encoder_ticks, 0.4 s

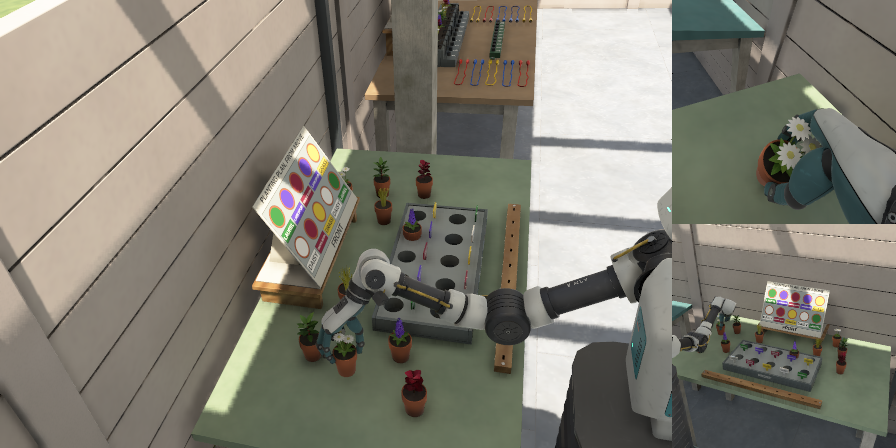R joints 57 -7 61 23 -86 -17, 666 -63 59, -13 23 -96, 86 51 1, 52, tips 14 13 124, 23 79 125, 7 80 125, -10 41 57, -21 41 51. Torso joints 342. Base. Camera 340 812 1161, 26 -75 -61, -96 -26 -9
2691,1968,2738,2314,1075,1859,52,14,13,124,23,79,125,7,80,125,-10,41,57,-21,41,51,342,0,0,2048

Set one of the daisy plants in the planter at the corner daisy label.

2722,2017,2893,2387,885,1898,37,14,23,123,23,75,125,7,74,124,-10,43,56,-21,41,51,343,0,0,2048
